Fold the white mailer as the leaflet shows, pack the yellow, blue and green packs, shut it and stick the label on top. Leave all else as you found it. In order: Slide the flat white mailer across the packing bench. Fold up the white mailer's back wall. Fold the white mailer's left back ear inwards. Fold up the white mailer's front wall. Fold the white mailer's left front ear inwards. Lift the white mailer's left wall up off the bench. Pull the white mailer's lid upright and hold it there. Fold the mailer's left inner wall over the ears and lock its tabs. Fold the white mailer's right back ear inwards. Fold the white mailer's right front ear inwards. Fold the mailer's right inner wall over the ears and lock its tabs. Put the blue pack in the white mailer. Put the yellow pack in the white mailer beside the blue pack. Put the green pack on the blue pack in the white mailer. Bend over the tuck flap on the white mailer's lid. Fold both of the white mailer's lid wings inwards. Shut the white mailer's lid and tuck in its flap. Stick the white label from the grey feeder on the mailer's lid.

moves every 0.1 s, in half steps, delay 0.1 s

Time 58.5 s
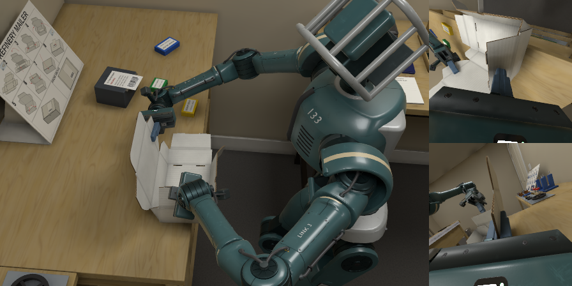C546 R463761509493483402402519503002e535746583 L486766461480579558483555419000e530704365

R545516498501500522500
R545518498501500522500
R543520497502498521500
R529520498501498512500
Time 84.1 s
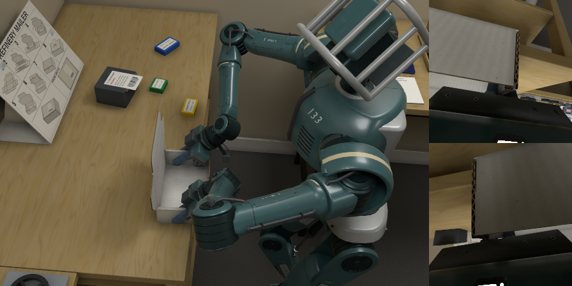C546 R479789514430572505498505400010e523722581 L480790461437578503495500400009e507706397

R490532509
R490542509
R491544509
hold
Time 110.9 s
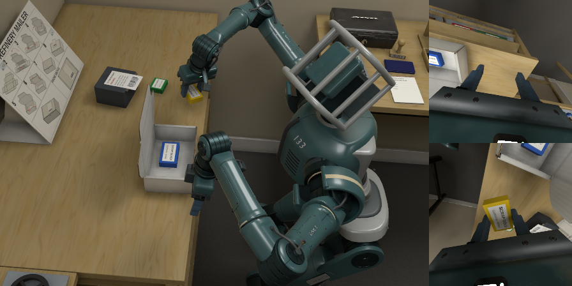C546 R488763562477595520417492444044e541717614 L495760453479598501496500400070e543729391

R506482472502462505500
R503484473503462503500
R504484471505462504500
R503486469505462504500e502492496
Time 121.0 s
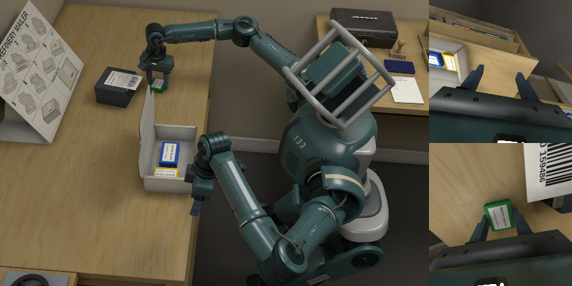C546 R457794609500600500403500525049e532739618 L495760453479598501496500400070e543729391

R502428501e503464488
R505400498501500503500
R511394494501500507500
R528398486504500515500
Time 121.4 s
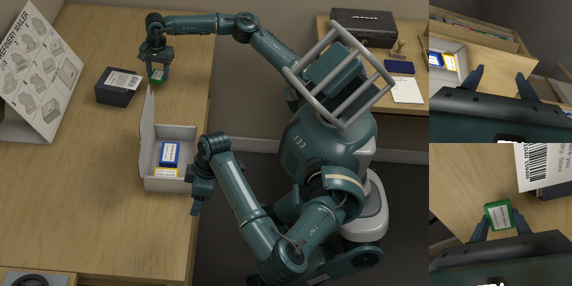C546 R458779608499600501403499525049e534731616 L495760453479598501496500400070e543729391

R547406477509498524500
R558420462511490529500
R559434452509482528500
R548456440508474521500
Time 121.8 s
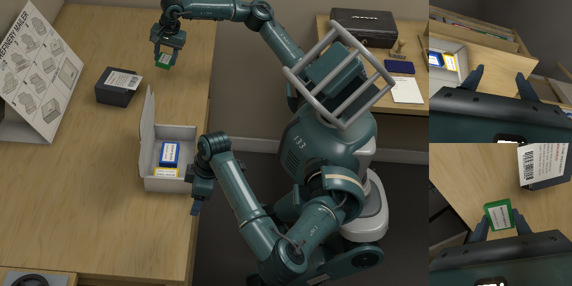C546 R466762604483598506404482521049e545725623 L495760453479598501496500400070e543729391

R535472435509468515500
R526486431509464509500e508486497
R519492432509462504500e500484491
R516496433508460501500
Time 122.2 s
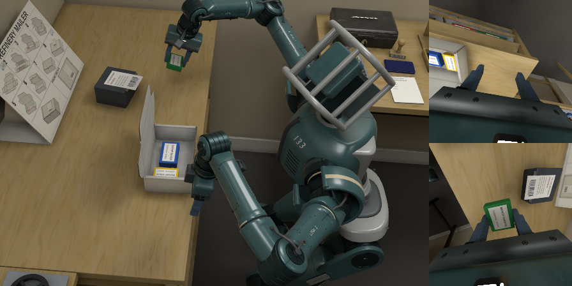C546 R474755590469595507405469499049e551723626 L495760453479598501496500400070e543729391

R514498434506460501500
R514500434506462501500
R514500434508462501500
R512500433508462501500
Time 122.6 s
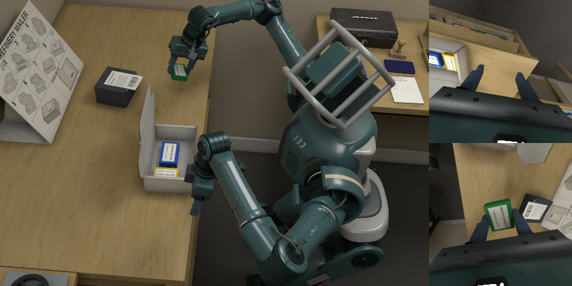C546 R477754576467594503410469470049e549721624 L495760453479598501496500400070e543729391

R514500434508462501500
R514500434508460501500e484484478
R514500434508460501500e485484476
R514500434508462501500e481486474
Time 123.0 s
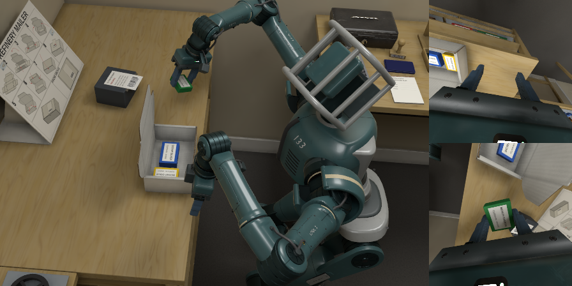C546 R481754560465594499425472441049e544718618 L495760453479598501496500400070e543729391

R514500434508462501500e479490473
R514498434506462501500e478488471
R514500434506462501500e479490469
R514500434508462501500
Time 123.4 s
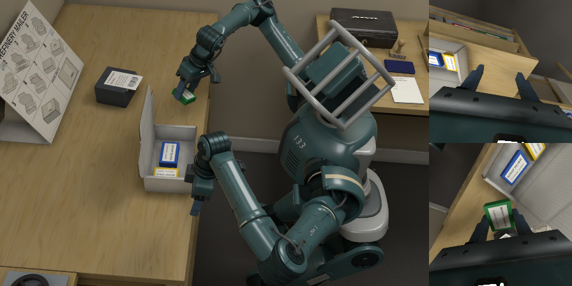C546 R484754546465594495444475421049e540715612 L495760453479598501496500400070e543729391

R514502434508462501500
R511502435507462499500
R506508437509462495500
R496518444510462491500
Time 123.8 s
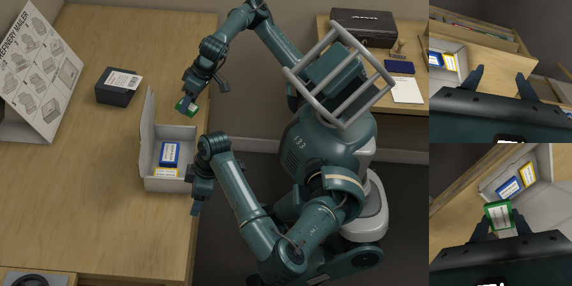C546 R486755532468594491469480407049e534714603 L495760453479598501496500400070e543729391

R489528451511466485500
R474542465512472479500
R461554479512478473500e456526441
R452562490514484469500
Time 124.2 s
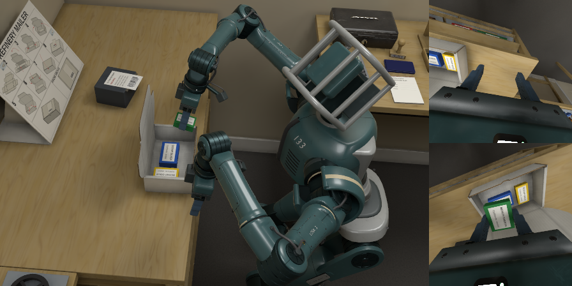C546 R482762523482598493490491401049e525718592 L495760453479598501496500400070e543729391

R451558496514488469500
R470538498509494480500
R489512500
hold
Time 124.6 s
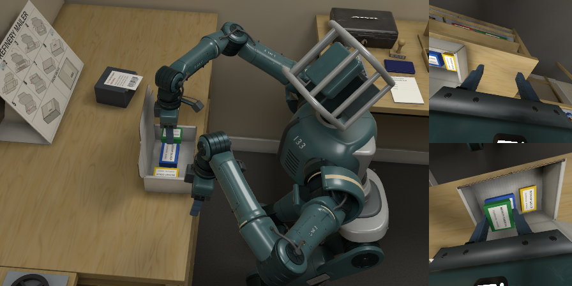C546 R475772522501600500496500400049e519724583 L495761453479598501496500400070e543729391

hold
R496530500
R496558500
R495568502
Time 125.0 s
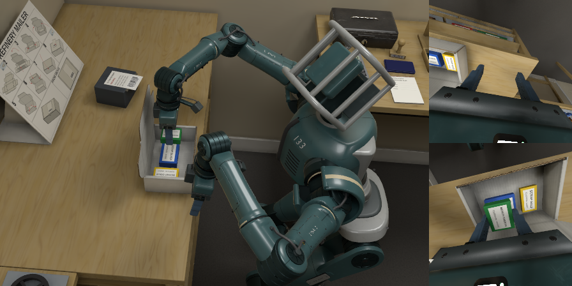C546 R474773522500600500496500400049e518724583 L495760453479598501496500400070e543729391

R496558500
R498544499
R500532500500500500511
R500516500
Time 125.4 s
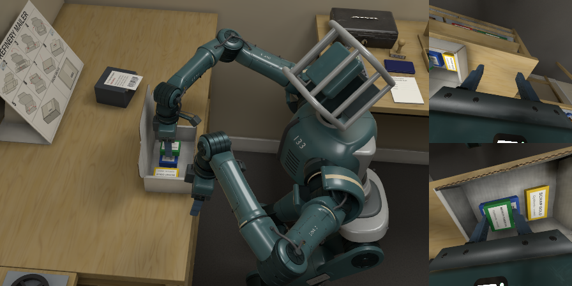C546 R474787522500600500496500400049e516731584 L495760453479598501496500400070e543729391

hold
hold
hold
hold
R500486500 L492486508507488494464e497488507
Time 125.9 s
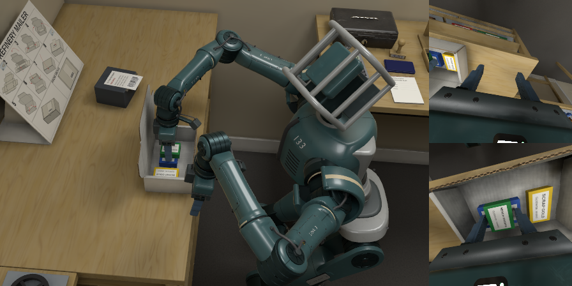C546 R474788522500600500496500400060e516731584 L495760453479598501496500400070e543729391

R500472500 L485472513514476489500e491480516
R500464500 L483466519516470488500
R502464501 L483468519516468488500
R507458499e510474498 L483468519517468486500
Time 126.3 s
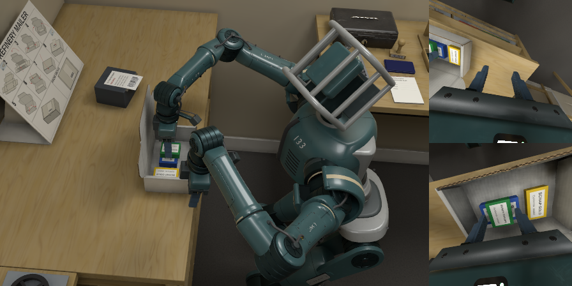C546 R474783522500600500496500400060e517729584 L492755456486599507513509401042e540725394

R511452500500500500470 L481468518517470486500
R513448506500502500500 L481468518516470488500
R512452512497504501500 L481468518516470488500
R510460522493508501500 L483466519516470488500
